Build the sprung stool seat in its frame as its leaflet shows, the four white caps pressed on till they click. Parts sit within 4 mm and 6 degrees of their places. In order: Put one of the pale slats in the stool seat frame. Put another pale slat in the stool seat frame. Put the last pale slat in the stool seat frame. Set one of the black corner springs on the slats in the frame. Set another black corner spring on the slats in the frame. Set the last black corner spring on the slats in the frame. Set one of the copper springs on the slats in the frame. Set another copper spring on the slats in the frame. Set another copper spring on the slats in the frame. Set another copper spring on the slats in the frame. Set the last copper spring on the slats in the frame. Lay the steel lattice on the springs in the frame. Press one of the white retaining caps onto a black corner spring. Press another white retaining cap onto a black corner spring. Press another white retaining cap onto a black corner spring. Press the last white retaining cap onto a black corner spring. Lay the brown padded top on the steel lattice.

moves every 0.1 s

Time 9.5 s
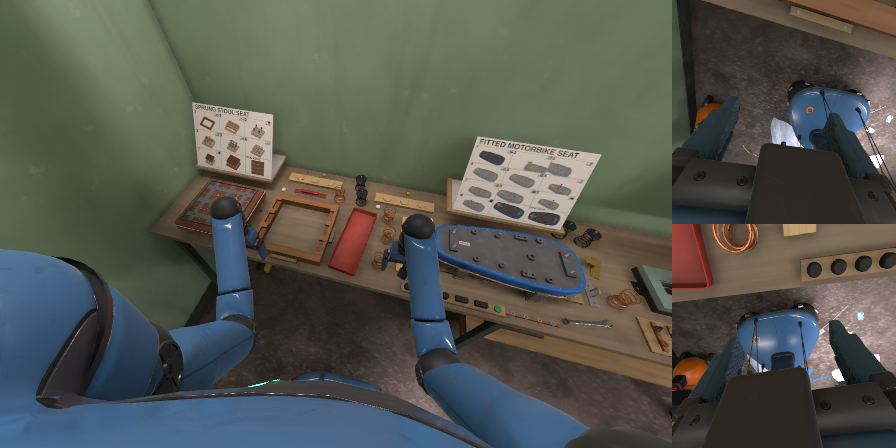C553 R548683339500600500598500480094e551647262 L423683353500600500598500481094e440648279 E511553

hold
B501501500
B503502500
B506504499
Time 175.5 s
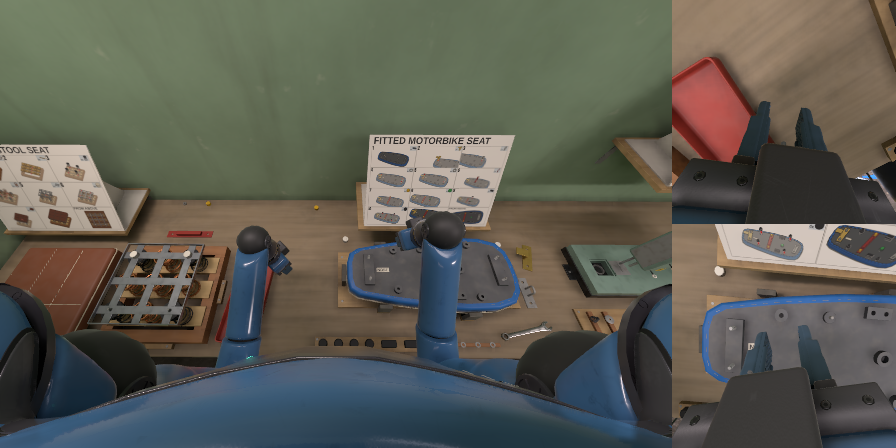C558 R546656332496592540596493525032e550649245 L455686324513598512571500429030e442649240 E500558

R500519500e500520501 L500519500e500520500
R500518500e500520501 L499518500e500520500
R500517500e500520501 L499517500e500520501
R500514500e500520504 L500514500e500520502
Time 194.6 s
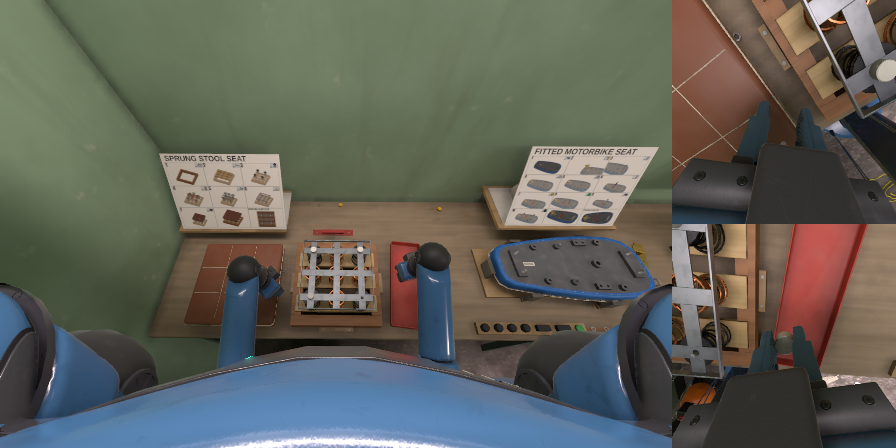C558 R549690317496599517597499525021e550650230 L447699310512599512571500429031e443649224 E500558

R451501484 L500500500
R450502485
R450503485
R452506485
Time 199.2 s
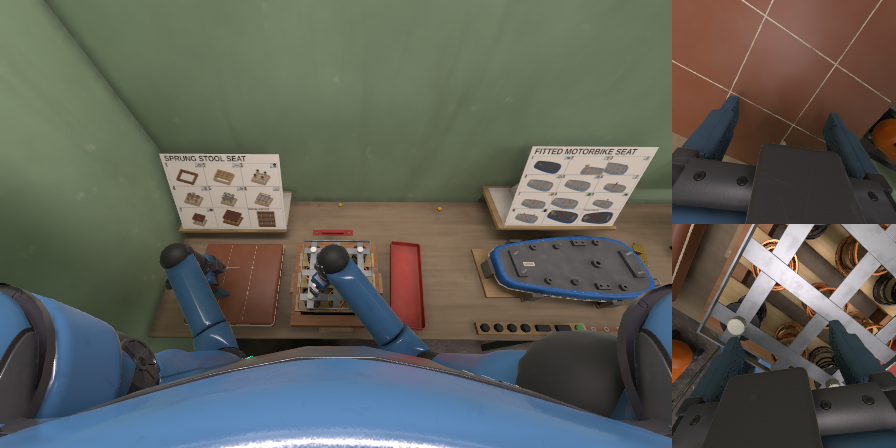C558 R486693314489599509567500574094e545650248 L397705318513599505531500405094e438650249 E500558

R463501510500482499500 L445499509499515502500
R462501511499482499500 L445498510500514502500
R462502511499482500500 L446498510500514502500
R463503510500482500500 L448499509499513502500
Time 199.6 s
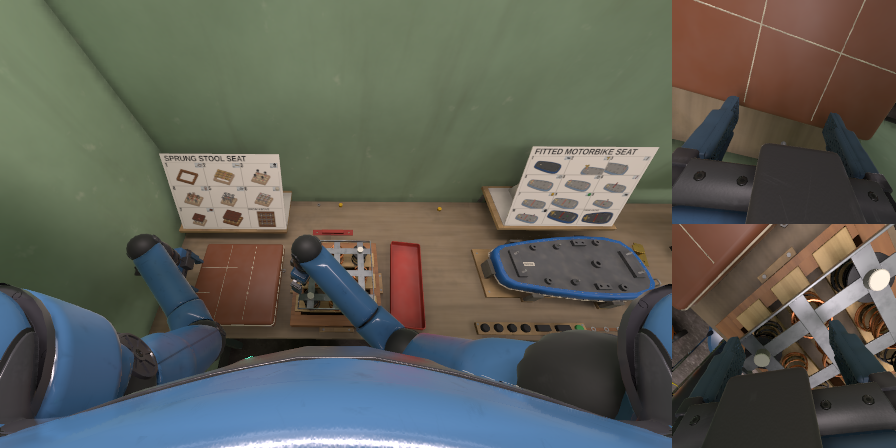C558 R470694318489599505544500590094e534648259 L373705322512599501510500400094e423646263 E500558

R463505509500482500500 L459504506500511502500
R464507509500482500500 L472508504500508502500
R467513509500482499500 L486506502500505502500
R472520508500482499500
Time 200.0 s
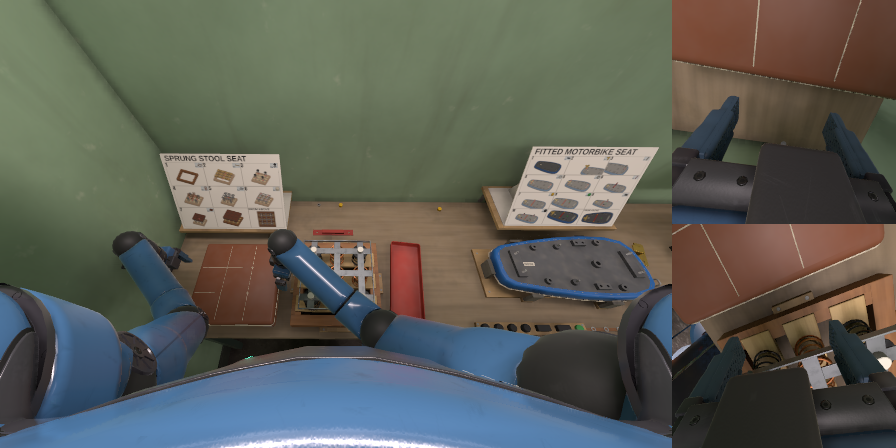C558 R454699323490599501517500599094e522642268 L362707324510599500499500400094e414641269 E500558

R481524504500484500500
R490524502500487500500
R497515501500492500500
hold
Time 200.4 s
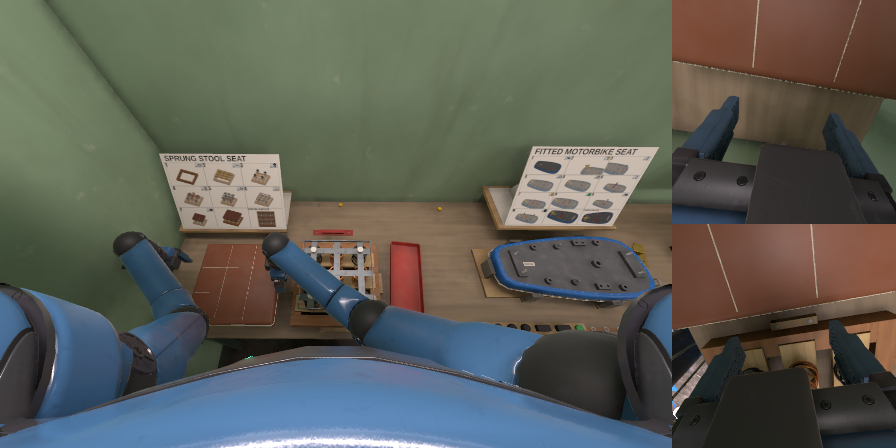C558 R450707323490600499500501600094e516638272 L362707324510599500499500400094e414642269 E500558

hold
hold
R501510498 L503509498
R501520497 L505519497
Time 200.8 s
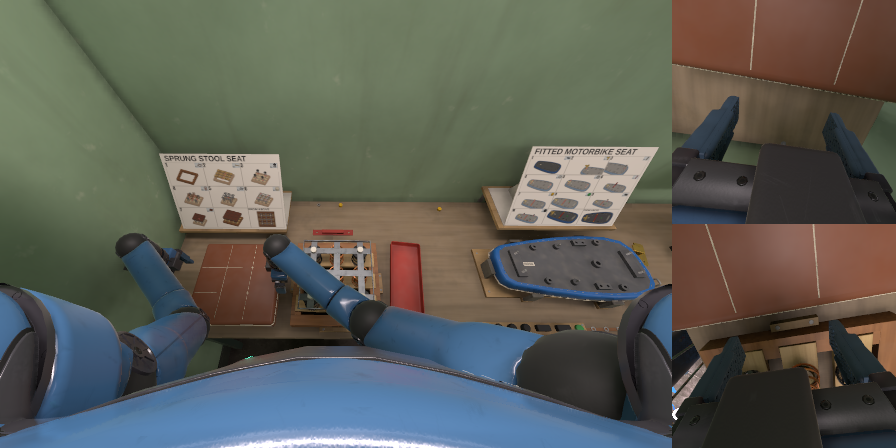C558 R450711323490599499500501600094e516638272 L363710324510599500499500400094e414642269 E500558

R501525497 L504525497500499499500
R500526499501500501500 L503526498
R498523499 L503523499
R497517499500500500500 L504518500
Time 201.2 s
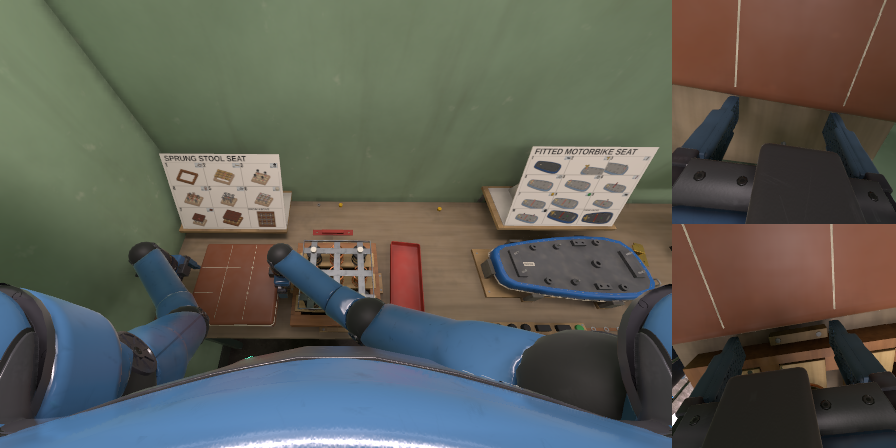C558 R450721322489599500500500600094e514637273 L365721323511599500500500400094e414642269 E500558

R495509500 L505510500
R493503500 L507503499
R492500499 L509500499
R492499500 L509500500
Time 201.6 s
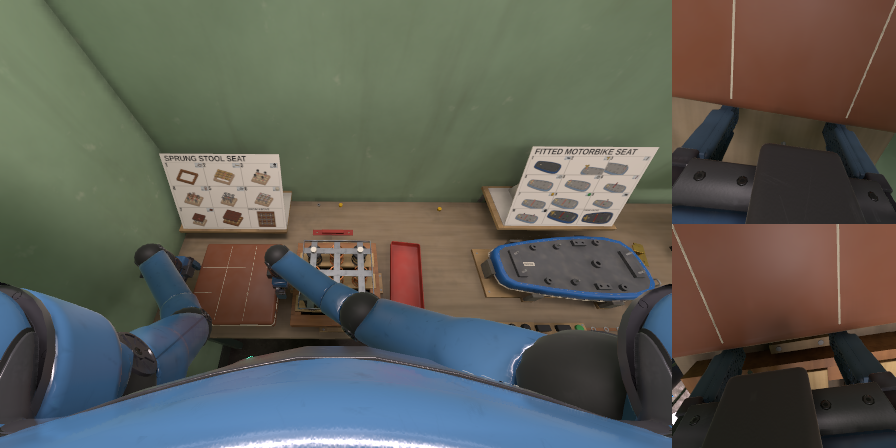C558 R448723322491600500500500600094e511635275 L366722323509600500500500400094e415642269 E500558

R491499500 L510501500
L510502499500500498500
hold
L510503499
R490497500 L510501499
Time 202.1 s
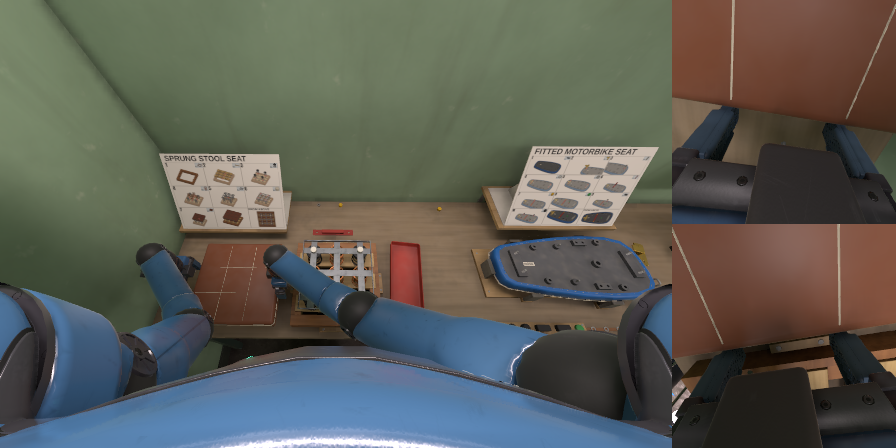C558 R448723322492600500501500600094e510634276 L366722323507600500500500400094e416643269 E500558

R489488500 L512491499
R488476500 L513480499
R487465501 L512472499
R487461501 L513470498
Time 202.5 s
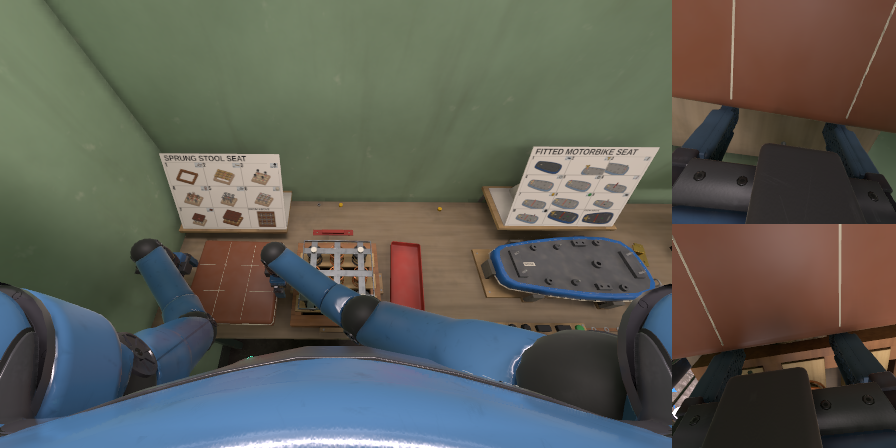C558 R448716322494600500501501600094e512636273 L367714323507600500499500400094e419644266 E500558

R488460501 L513470498
R488461501 L514470498
R491462501 L517471499
R496463501 L522472499
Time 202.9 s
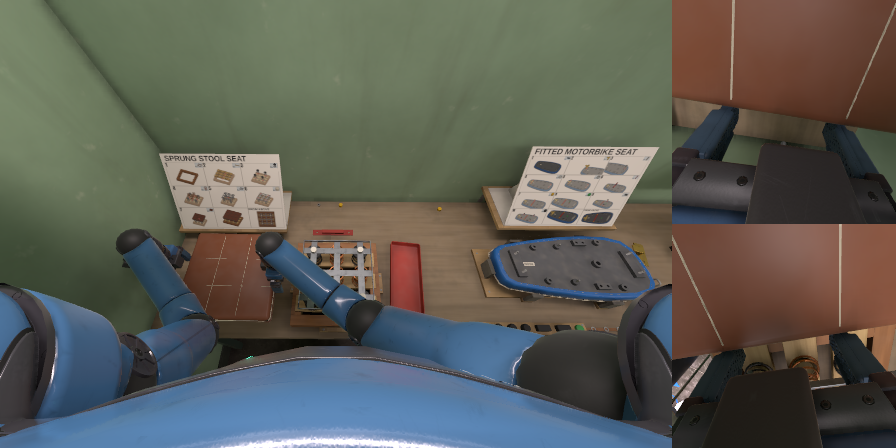C558 R449702322494600500501500600094e515638272 L367700323506600500499500400094e420644266 E500558

R504466501 L529475499
R511471501 L537479500
R518478501 L543485500
R521484501 L547491500
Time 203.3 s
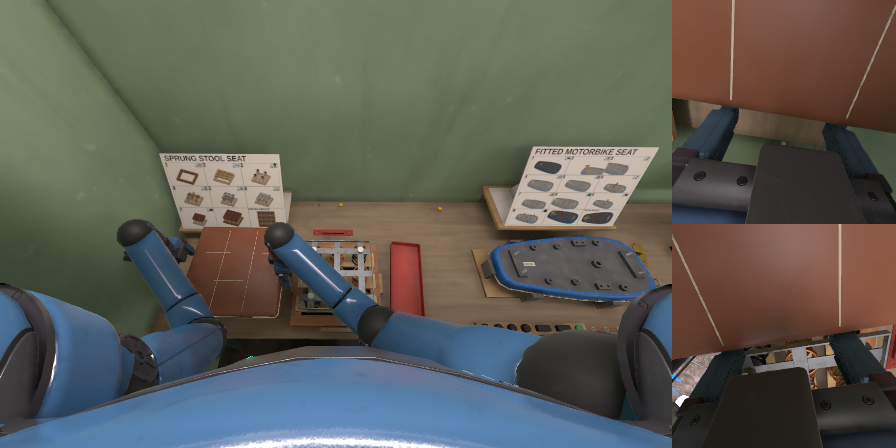C558 R459692323494600500501500600094e521642269 L377690324506600500499500400094e425646263 E500558

R523490501 L549497499
R523493501 L549500500
R523494501 L549501500
R523495502 L549501500
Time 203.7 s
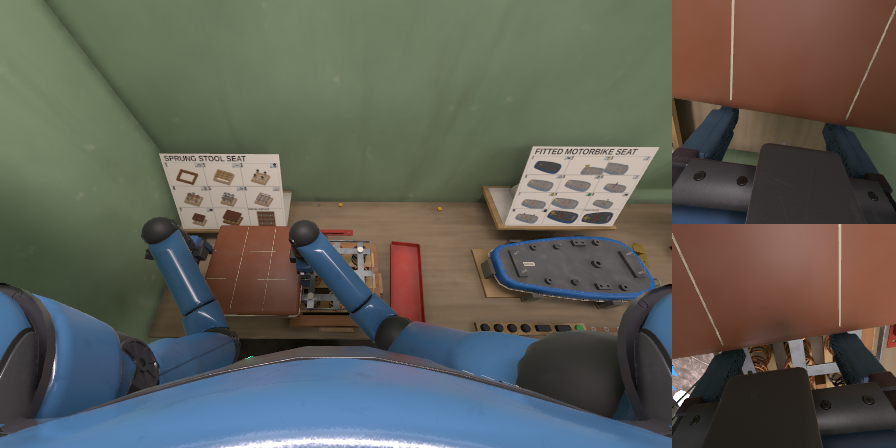C558 R475691323494600500501500600094e531646264 L393689324506600500499500400094e432648258 E500558

R524495502 L549501500
R524495501 L550501499
R524496501 L550501499
R524496501 L549501500
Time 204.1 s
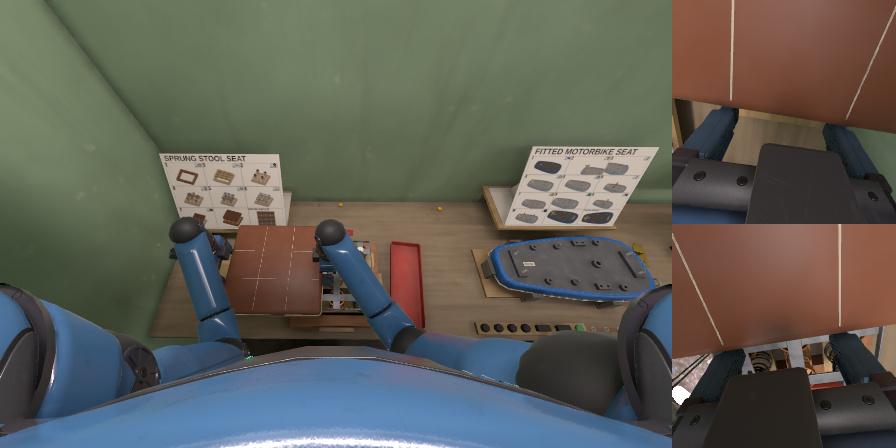C558 R491691324494600499501501600094e539648259 L409689324505600500499500400094e438650253 E500558

R523495502 L549501500
R523496502 L549501500
R523496502 L549500500
R524496501 L549500500
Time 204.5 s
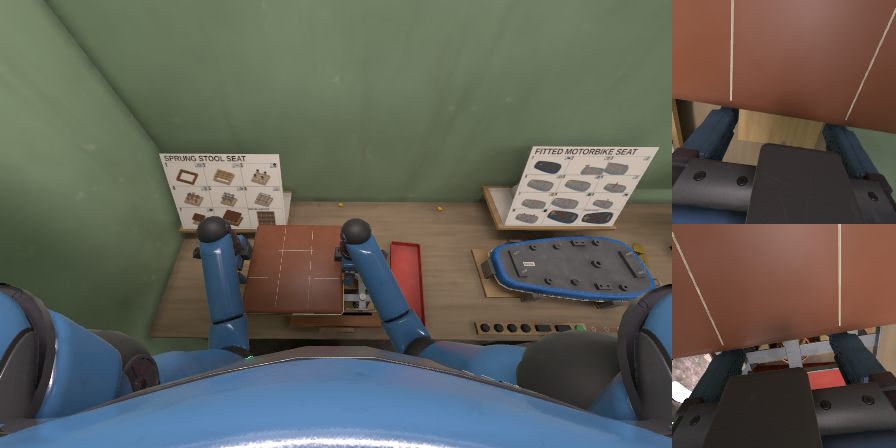C558 R507691324494600499501501600094e545650254 L425690325505600500500500400094e441650250 E500558

R524496501 L550500500
R524497501 L550499500
R523497502 L549499501
R523497502 L549500501
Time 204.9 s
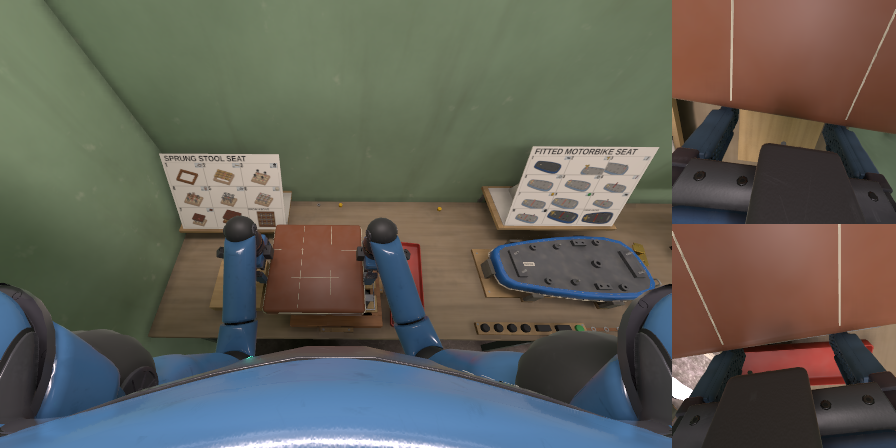C558 R523691325494600499501501600094e548650250 L441690326505600500500500400094e442650248 E500558

R522498502 L548500501
R519500501 L545501500
R509504501 L535505500
R499508500 L525508500
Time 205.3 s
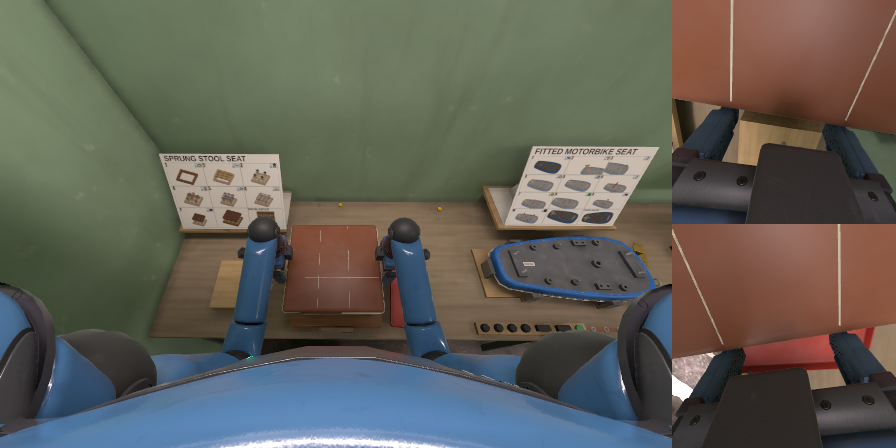C558 R536692326494600499500501600094e549650248 L454692326505600500500500400094e443650248 E500558

R492506500 L518506500
hold
R487497500
hold
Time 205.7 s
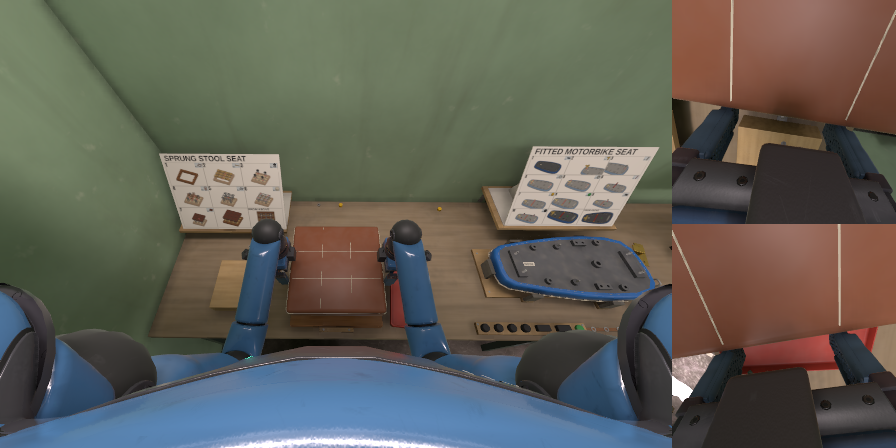C558 R538694325494600499500501600094e550650248 L456694326505600500500500400094e443650248 E500558

hold
R488501498 L514501499500501494500
R489505497501501505500 L515505498
R488507497 L514507499
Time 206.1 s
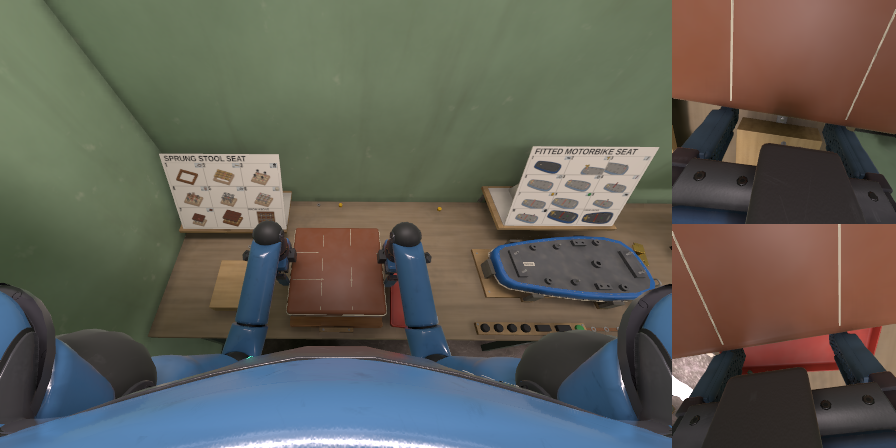C558 R538696325495600499501501600094e550650247 L456696326506600500499500400094e443650247 E500558

R487508499 L513508500
R487509500 L513509500
R488508501501500506500 L514508500
R488504500 L514504500
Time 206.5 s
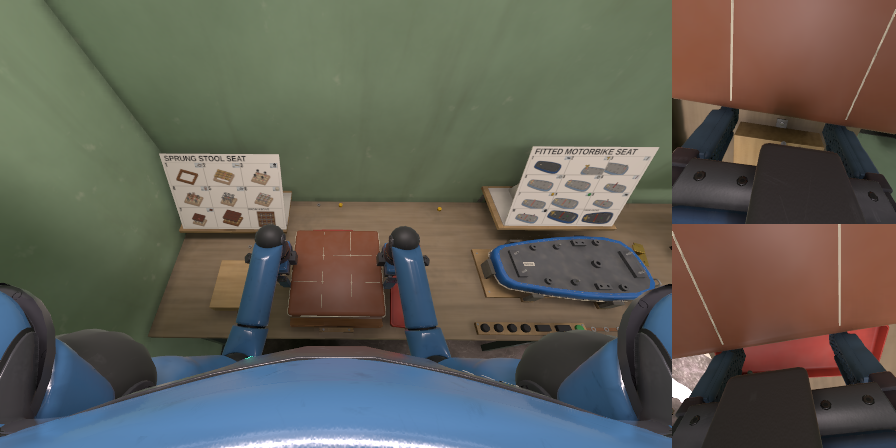C558 R538701324494600499501501600094e550650246 L456701326506600500499500400094e443650247 E500558

R487499500
hold
hold
R495497500 L505497500
R504497500 L496497500
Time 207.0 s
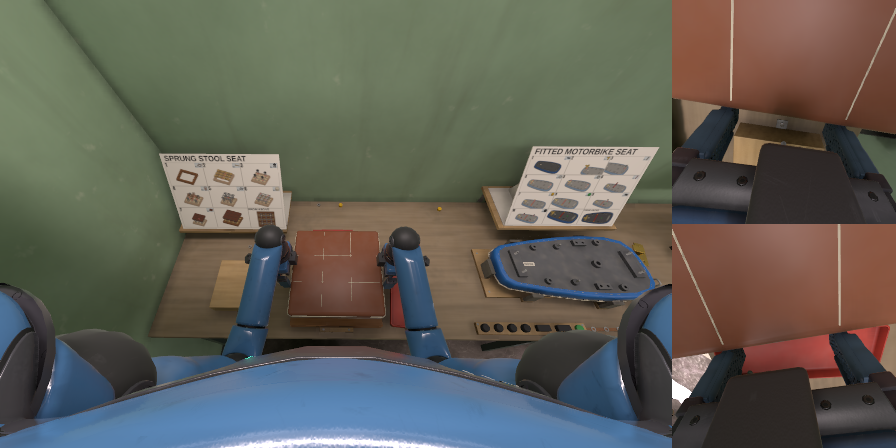C558 R538701325493600500501500600094e550650246 L456701326507600500499500400094e443650247 E500558

R513497500 L487498500
R520497499 L480497500500500498500
R523493499 L477493500
R526488500 L474488500
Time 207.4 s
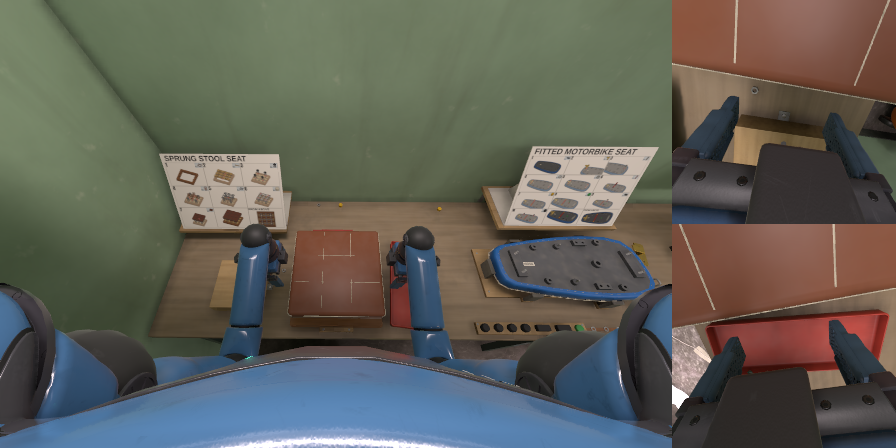C558 R546699325489599500501500600094e550651245 L448699326510599500499500400094e442650247 E500558

R530482500 L470482500
R531479500 L469479500
R526482499 L474481501
R519487499 L481486501
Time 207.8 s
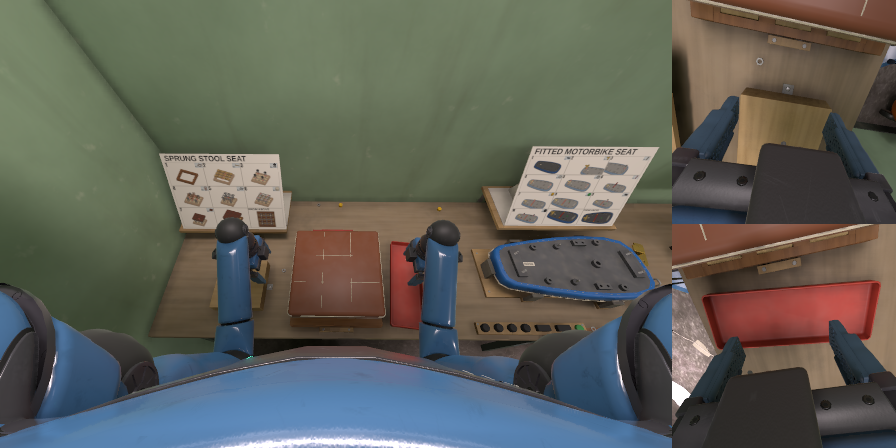C558 R558691325489599500501500600094e551650247 L436691326511599500499500400094e441650249 E500558

R510493500 L490493500
R503498500
hold
hold
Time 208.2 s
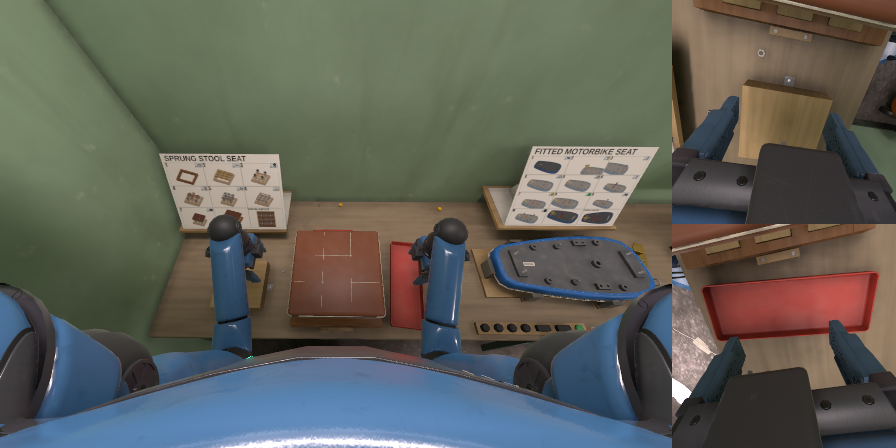C558 R561689325489599500501500600094e552650248 L433689326511599500499500400094e441650250 E500558

hold
hold
hold
hold
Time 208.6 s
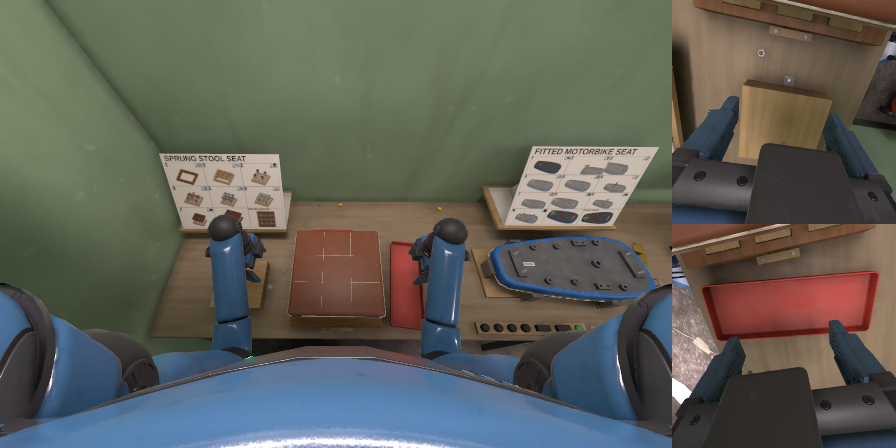C558 R561689325489599500501500600094e552650248 L433689326510599500499500400094e441650250 E500558

R500499500
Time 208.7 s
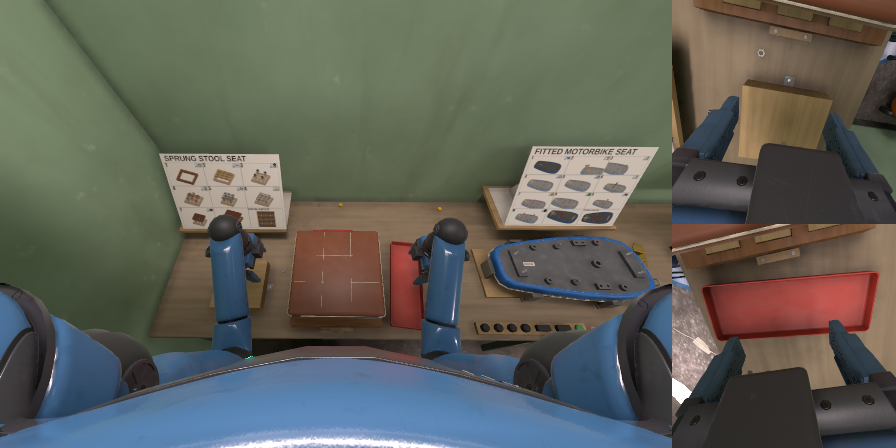C558 R561689325489599500501500600094e552650248 L433689326510599500499500400094e441650250 E500558

done
